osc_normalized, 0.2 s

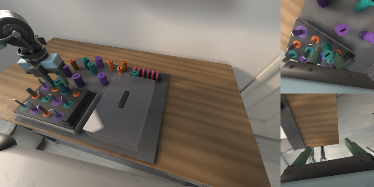R 411 -282 1083, 0 0 -100, 0 -100 0, 110. L 458 398 880, 0 0 -100, 26 -97 0, 44. Base. Head 11 52. Camera 213 15 1220, 60 12 -79, 20 -98 0

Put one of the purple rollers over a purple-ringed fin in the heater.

[0.000, 0.000, 0.000, 0.000, 0.000, 0.000, -1.00, 0.042, -0.006, 0.139, 0.000, 0.002, -0.013, 0.01, 0.000, 0.000, 0.000, 0.000, 0.000]
